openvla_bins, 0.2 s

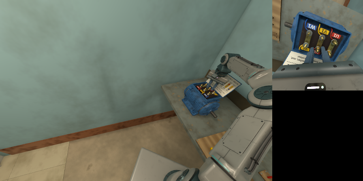R 537 -21 766, 0 69 72, -62 -57 54, 22. Base. Camera 748, 0 -69 -73

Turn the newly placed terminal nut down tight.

127 128 128 129 96 94 1 128 128 128
